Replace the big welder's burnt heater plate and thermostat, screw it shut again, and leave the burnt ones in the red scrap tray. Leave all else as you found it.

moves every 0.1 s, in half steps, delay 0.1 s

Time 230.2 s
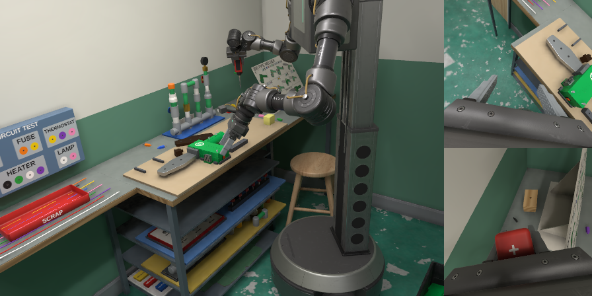C523 R514622835506578562600500491042e584598785 L487647595443582498498500600084e561590534

R483506377512448500500e556492508
R481508374510448501500
R474508374508448502500
R472510375507450503500
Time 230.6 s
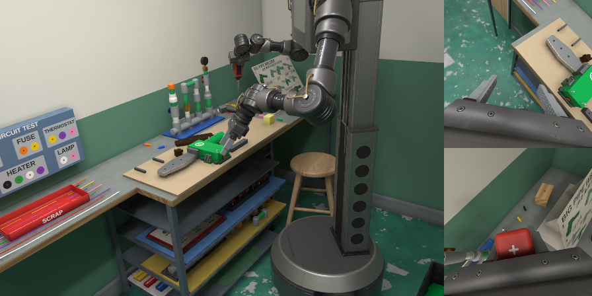C523 R511623815487574566598500520042e595597786 L487647595443582498498501600084e561590534

R467510373504452502500
R465512374500456500500
R459514376497458499500
R454512376497460499500 L500500504
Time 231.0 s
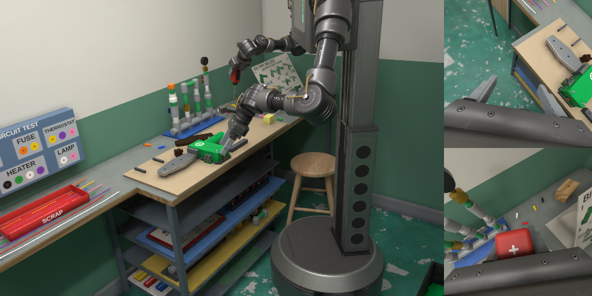C523 R505625789464570561586500552042e592592792 L487647595443582498498501600084e561590534

R457512384497462499500 L497498527500506507500
R459510392499464498500 L496496556502510515500
R463510403500466500500 L496494572501514521500
R464508412500470500500 L495492577501514521500
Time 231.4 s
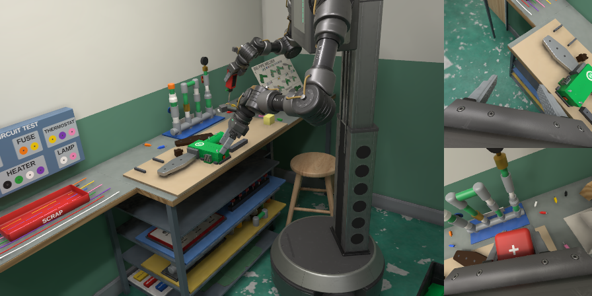C523 R497627767450571550571499571042e582595790 L487647599440580500501500600084e560590535

R467508417497472499500 L495492577502514522500
R464508412497470499500 L493492586503514524500e444520562
R461506400499466498500 L494492599503518528500e450534581
R457506384498468497500 L493490614505520532500e464546596
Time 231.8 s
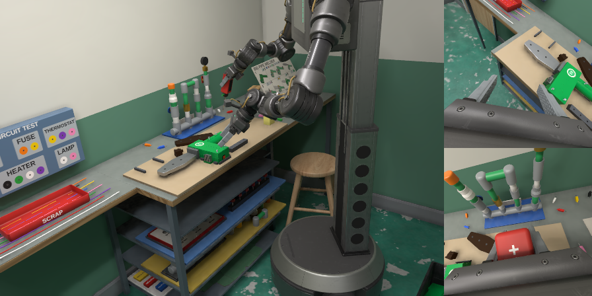C523 R491629751442572539556500583042e572597785 L486646614430571507510500600084e551591541

R455508378494476490500 L494490622506520534500e482552599
R458506378491488482500 L494486622506520534500e492548596
R462504381487498475500 L494486622508520533500e495540589
R462504381486504473500 L496488623509522532500e496532584
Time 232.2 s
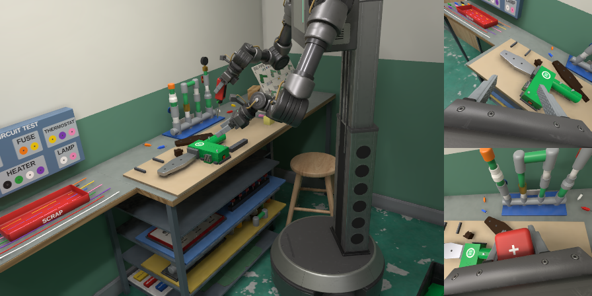C523 R482630730441576527542500591042e563606768 L485644637419555519523500597084e546600559

R460502382485506471500 L496488623511522531500e495526582
R458500383485508471500 L498490622511522531500e495520582
R459500385485508471500 L497488625513522530500e495518582
R462500390487506475500 L501490618512522528500e496514579
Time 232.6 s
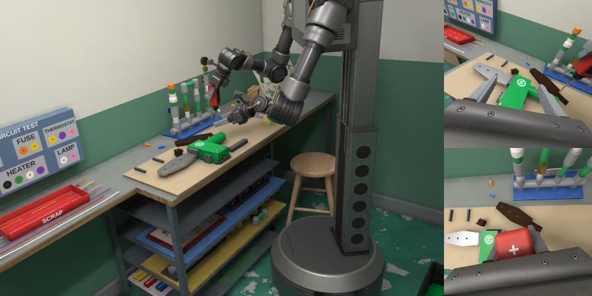C523 R475631707457588522545500589042e555613737 L484642660413536534536500593084e545605575

R469498405487504478500 L501490599512518523500e498510571
R479496429491504485500 L502492571510514517500e498504552
R489496462495502491500 L502494538
R497498488
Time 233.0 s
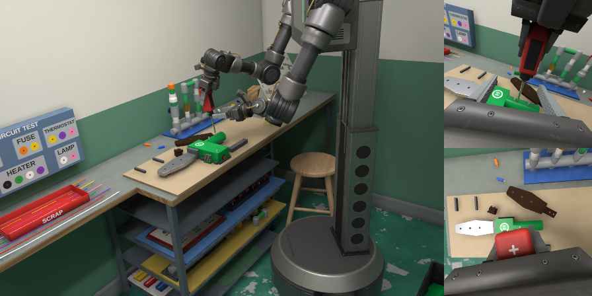C523 R468632689472595516548500588042e544608718 L484640679413519546547500588084e545607589

hold
hold
hold
hold
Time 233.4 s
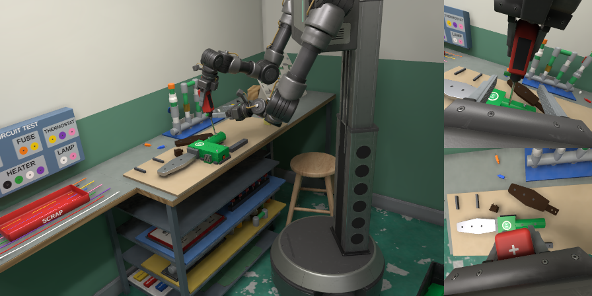C523 R468632688473595515548500588042e543607717 L484640681414517548548500588084e545607590

hold
L502500499
hold
L502500499
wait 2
L482504509
L463508520501500502500
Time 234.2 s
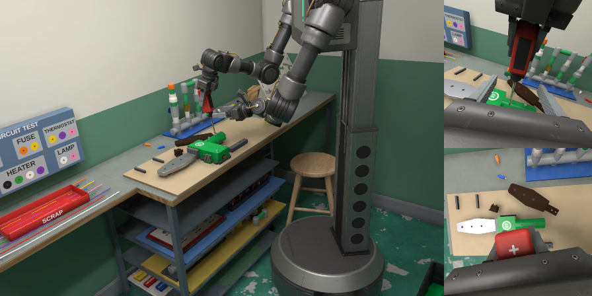C523 R468632688473595515548500588042e543607717 L484640680414517548548500588084e545607589

L447510529
L448510533501500502500
L452510529
L459508525
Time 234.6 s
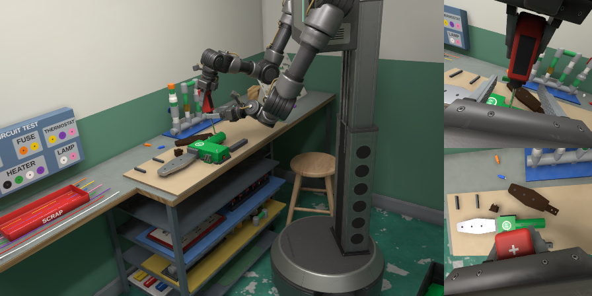C523 R468632688473595515548500588042e543607717 L476642685414516548548500588084e542606595

L475504513
hold
L500500500
L503500501500500500465
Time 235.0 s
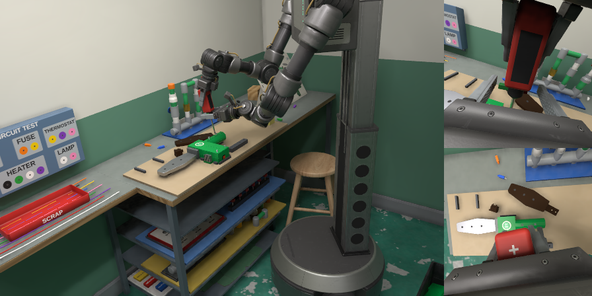C523 R468632688473595515548500588042e543607717 L470643688414516548548500588084e541605600

L501500502
hold
hold
hold
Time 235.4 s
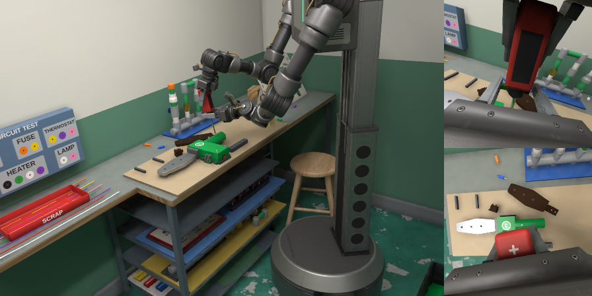C523 R468632688473595516548499588042e543607717 L470643688413516547548500588054e541605600

hold
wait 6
L500498500501500502518
hold
hold
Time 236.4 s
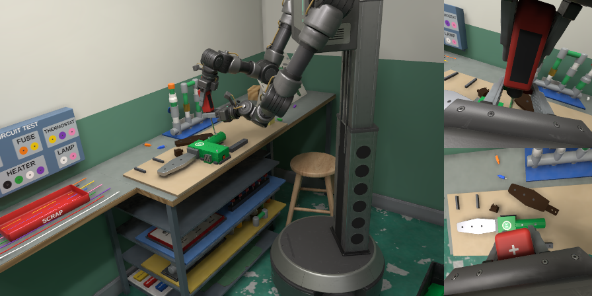C523 R468632688473595515548500588042e543607717 L470643688414516548548500588052e541605600

hold
L503500501
hold
L518496491e497500488
L544492476
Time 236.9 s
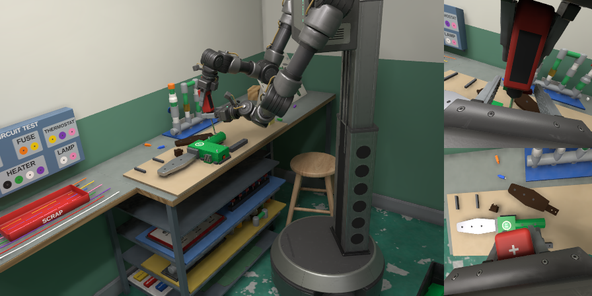C523 R468632688473595515548500588042e543607717 L470643688413515548548500588070e541605601

L564490451498496497500
L567490425497494490500
L551494402494488485500e518502413
L526502387490484480500e509492409
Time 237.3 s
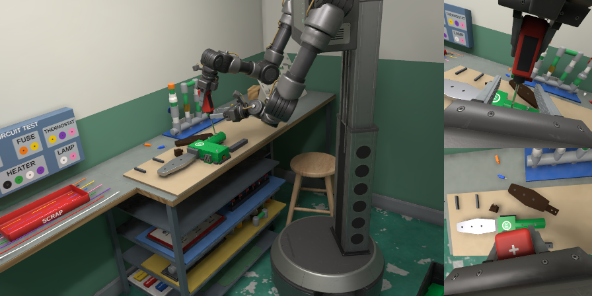C523 R468632688473595515548500588042e543608717 L480642681413518546547499588070e544607591

R504498484501494502500 L507508379488482477500e503486412
R513500455501484506500 L499510377488480472500e502482410
R524500423504474511500 L500508374488480472500e503476412
R531500403505466516500 L502508373490480471500e504472414
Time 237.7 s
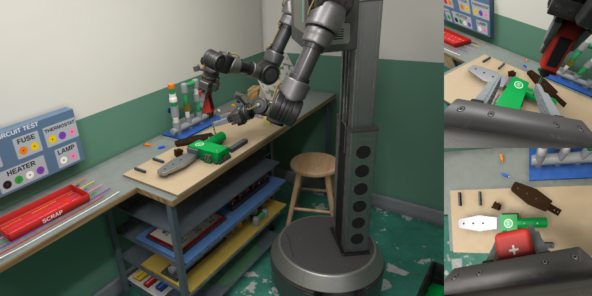C523 R469632683470594514543500590042e543608716 L483643656413537533535499594070e545605574

R533500394506464518500 L503508375491480473500e504466414
R535502391504462519500 L503508375493480472500e506462413
R530502398503464517500 L502508378493480472500e505454411
R525502413501468513500 L502510378494480471500e508446407
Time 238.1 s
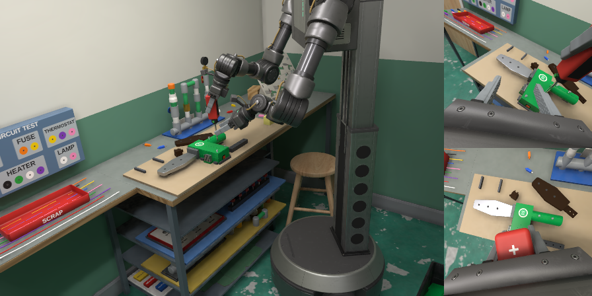C523 R475632663456589509521500598042e542607716 L484644633418554520523499597070e546599558

R519500438501478509500 L502508378494480471500e510438403
R511498468 L506508380496482470500e519434403
R504498491499496503500 L506506385497482472500e526434410
L505506390497482472500
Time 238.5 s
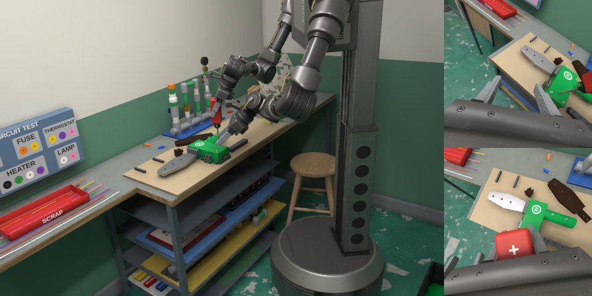C523 R478633653450587504508500600042e539605715 L484646610428569508511499599070e548588540

L507506398498484473500
L508506407497486476500
L508506419499488479500
L507506449499492487500
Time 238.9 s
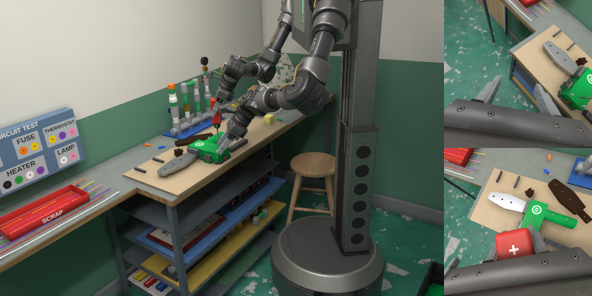C523 R478633653450586504508500600042e539605716 L485646591439579500500500600070e553579528

hold
L503502498
hold
hold
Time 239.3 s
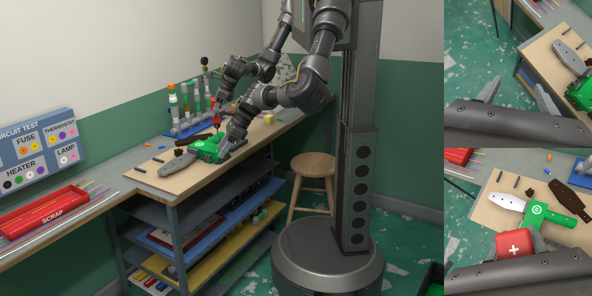C523 R478633653450587504508500600042e539605716 L485647587442581498498500600070e554577526

R490506487500500496500
R480512477500500493500
R481512479
hold
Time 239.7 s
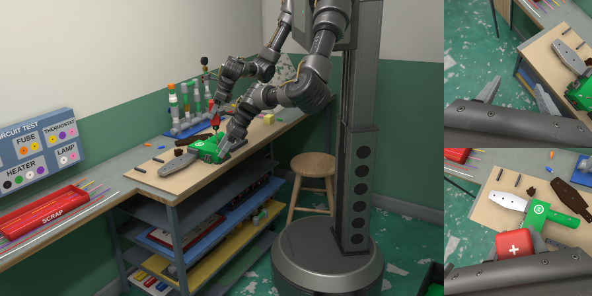C523 R476634650453588504508500600042e538604713 L486647587442581498498500600070e554577526

hold
hold
hold
hold
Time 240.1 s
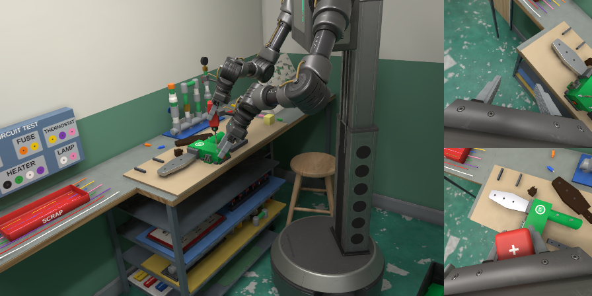C523 R475635650453588504508500600042e537603712 L485647587442582498498500600070e554577526

R502504499
R502512499
R501520502
R501524502
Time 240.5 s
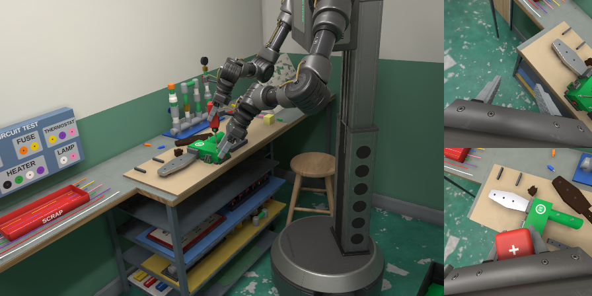C523 R475636650453588504508500600042e537603713 L485647587442582499498500600070e554577526

R501520502
hold
hold
hold
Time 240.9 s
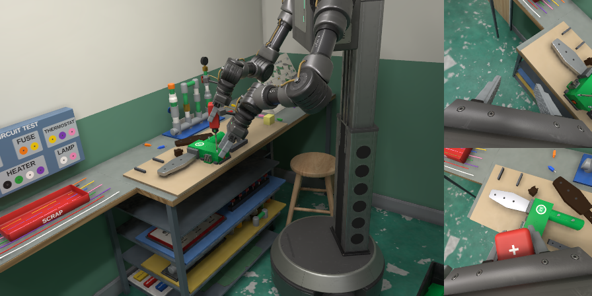C523 R476637650451587503507500600042e536603714 L486647587442581498498500600070e554577526

hold
hold
hold
hold
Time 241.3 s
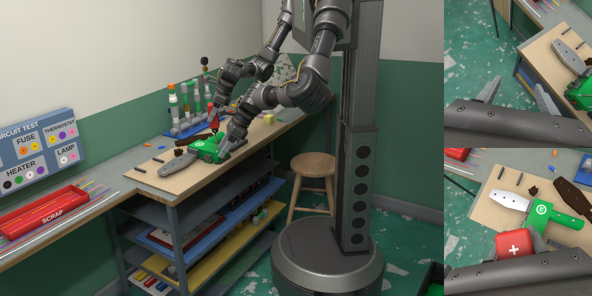C523 R476637650452588503506500600042e536603713 L486647587442581498498500600070e554577526

R501520502
R501522502
hold
hold
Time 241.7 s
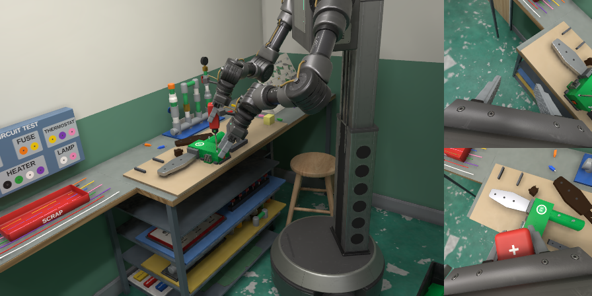C523 R476637650452588503506500600042e536603714 L486647587442581498498500600070e554577526

hold
R501522502
hold
R502522503
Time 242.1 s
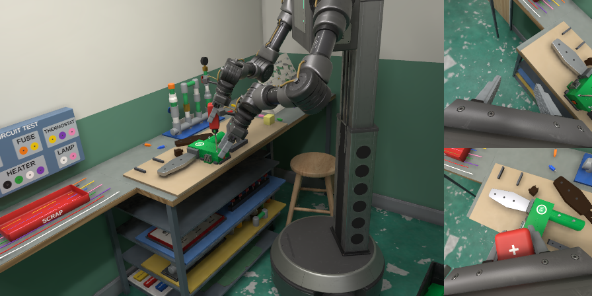C523 R476637650452588503506500600042e536603714 L486647587442581498498500600070e554577526

hold
hold
hold
R501522502
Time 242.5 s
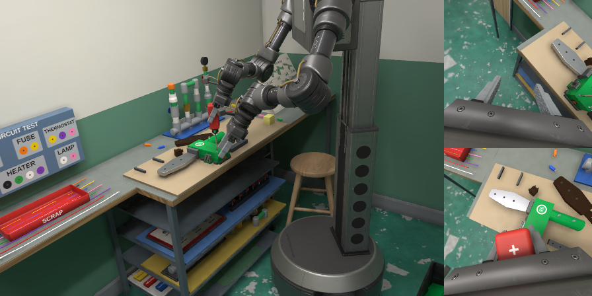C523 R476638650452588503506500600042e536603714 L486647587442581498498500600070e554577526

hold
hold
hold
R502522503
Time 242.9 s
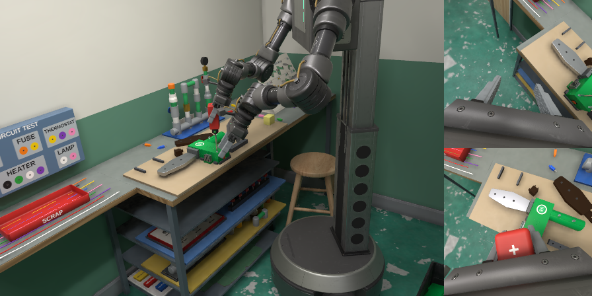C523 R476638649452588503506500600042e536603714 L486647587442581498498500600070e554577526

R502522503
hold
hold
hold
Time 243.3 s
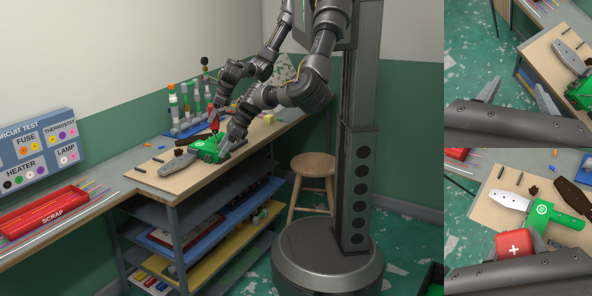C523 R476638650452588503506500600042e536603714 L486647587442581498498500600070e554577526

R501522502
hold
hold
R500522504
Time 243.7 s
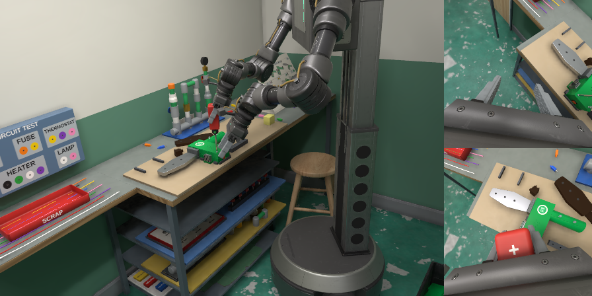C523 R476638649451587502504500600042e535603714 L486647587442581498498500600070e554577526

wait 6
R500514504
R500506504
R499504503500500496500
R501504502500492496500
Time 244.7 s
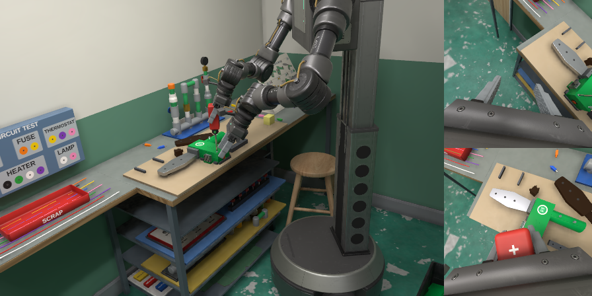C523 R476638649451587502505500600042e536603714 L486647587442581498498500600070e554577526

R503504501501488497500
R503502501500486500500
R503502501501490497500
R500502500501494497500
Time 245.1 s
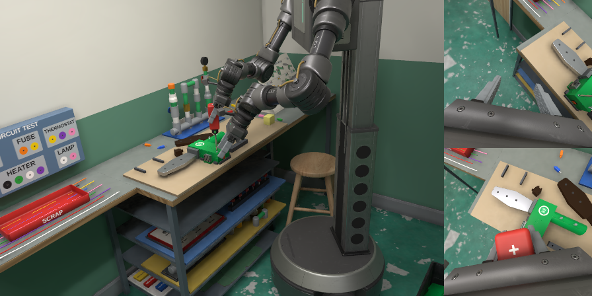C523 R475638649452588499498500600042e537604715 L486647587442581499498500600070e554577526

R502502499
hold
hold
R501482502
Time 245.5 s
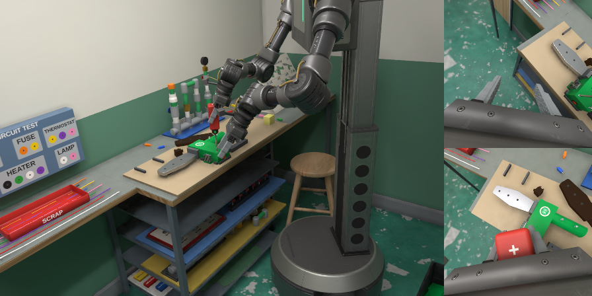C523 R475638649452588498496500600042e537604715 L485647587442582498498500600070e554577526

R505466504501502497500
R520464525501508497500
R537480546500514500500
R546492561501518502500e547530528
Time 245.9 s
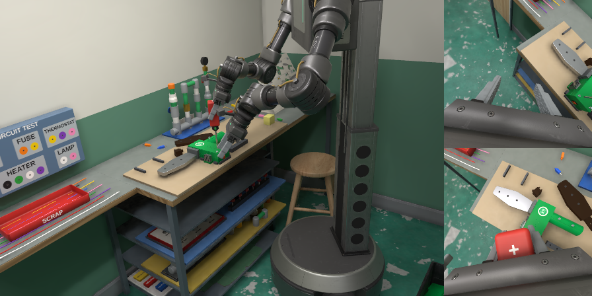C523 R476634650453588498497500600042e540605713 L485647587442582498498500600070e554577526

R541494557501518502500e540524525
R525496539500512500500e527514514
Re511506507
hold
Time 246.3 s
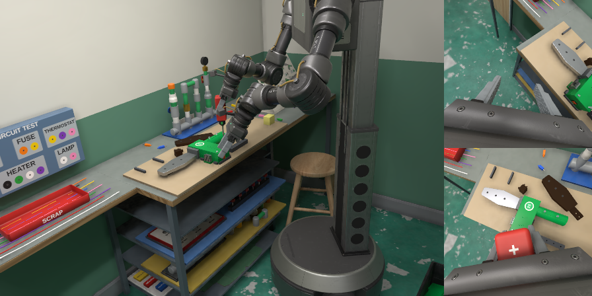C523 R484633661453588503507500600042e548610718 L486647587442581498498500600070e554577526

R501498497
hold
R500504500
R499518498
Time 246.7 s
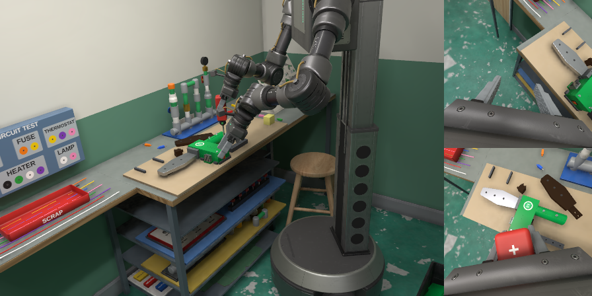C523 R484633661453588504508500600042e548610718 L485647587442582499498500600070e554577526

R497528499499500503500
R499534498
R500526500
R500520500499500503500
